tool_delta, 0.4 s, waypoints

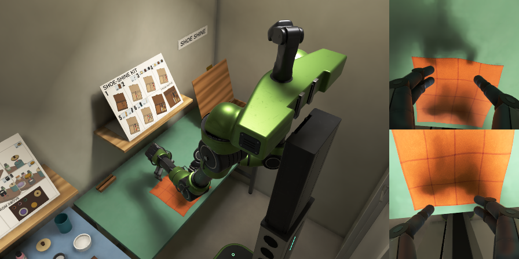R -4 1332 1035, 1 100 1, 62 -1 79, 75, tips 0 -47 146, 12 45 147, -12 45 147. L -160 1331 1158, -4 100 1, 62 2 79, 74, tips 0 46 146, 12 -45 147, -12 -45 147. Base. Camera 2240, 0 66 75, 100 0 0

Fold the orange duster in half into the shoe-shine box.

R499501551499500500501t500500500i500500500m500500500 L499503552500496500501t500499500i500500500m500500500 B500500500
